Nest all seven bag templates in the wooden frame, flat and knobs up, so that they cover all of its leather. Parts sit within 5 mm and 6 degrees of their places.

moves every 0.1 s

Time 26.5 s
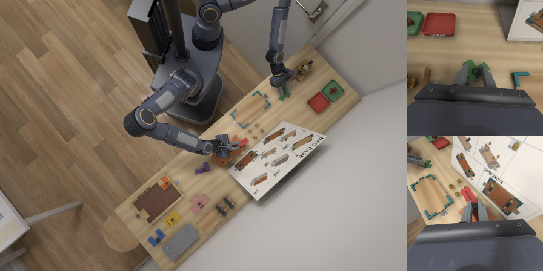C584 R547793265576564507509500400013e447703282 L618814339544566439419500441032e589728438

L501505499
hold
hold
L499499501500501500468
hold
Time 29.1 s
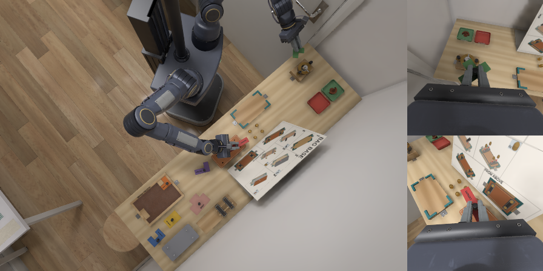C584 R547792265576564507509500400013e447703282 L621773385556566449433500426012e544689461

L502502539500497501500
L502501537
L501500528500498500500
L500500518
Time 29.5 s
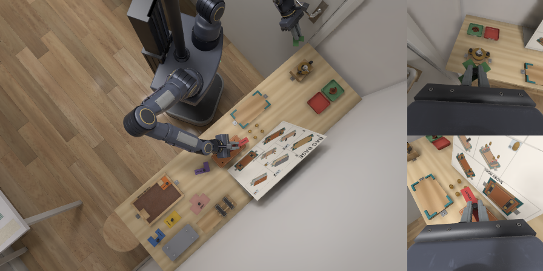C584 R547792265576564507509500400013e447704282 L622773400557566451435499424012e539693473

L500500509
hold
hold
L499499501
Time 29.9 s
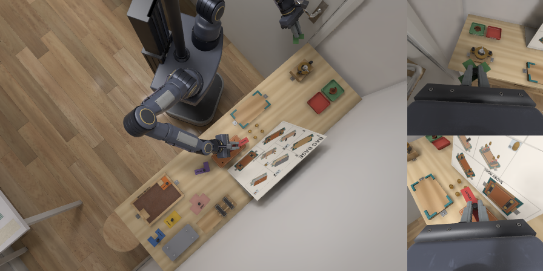C584 R547793265576564507509500400013e447703282 L622774402557566451435500424012e538694475

hold
B500499499
B498493493
B494481483
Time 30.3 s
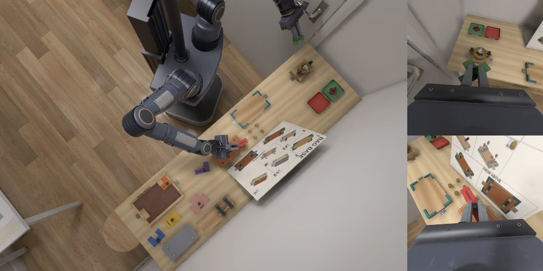C584 R545792263576565505507500400013e445703281 L621774399556566450434499425012e538694474

B489468471
B486458462
B483451454
B480444448
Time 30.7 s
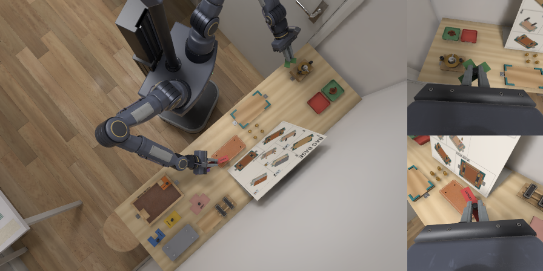C584 R515792240576564496495500400013e422703272 L608774366550566444426500433012e536694453

B479441445
B479442445
B480445447
B482450452
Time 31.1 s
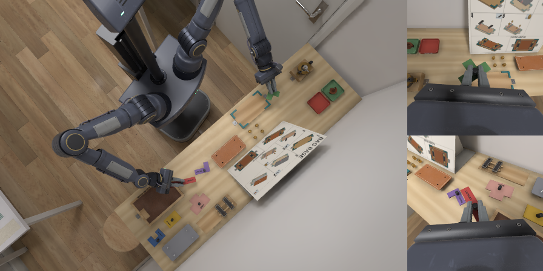C584 R473793216575564484479500402013e387703262 L585773325540566437416500446012e528694423

B485456459
B489467470
B493478479
B497490490
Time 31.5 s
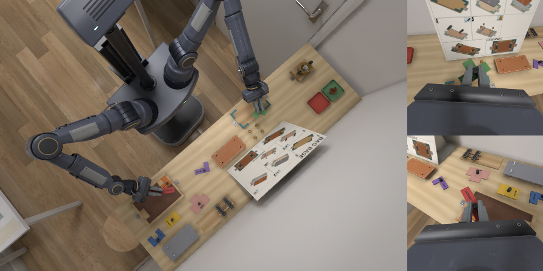C584 R450793206573564478471500404013e364703260 L571773305535566434412500453012e521694405

B500493493
B502484486
B503470474
B503459464
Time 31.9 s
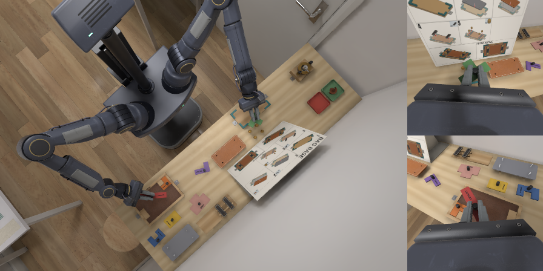C584 R438792199571565473465500406013e356703257 L564774291531566431409499459012e520694396

B503449456
B503442449
B503439446
B503439446
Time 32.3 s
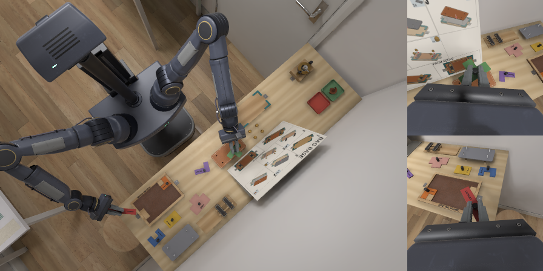C584 R398792181567564462451500413013e328703251 L537774251520566428404500473012e511694364

B503440447
B503446452
B502452458
B502462467
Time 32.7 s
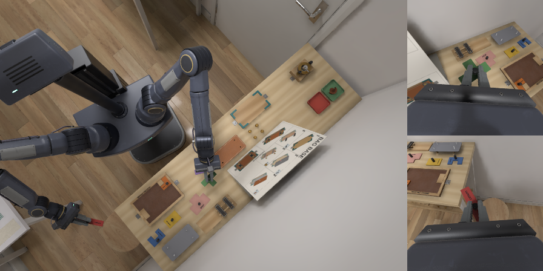C584 R360793170561564454439500421013e300703250 L507773221510566426401500487012e497694334

B502474477
B501487487
hold
hold
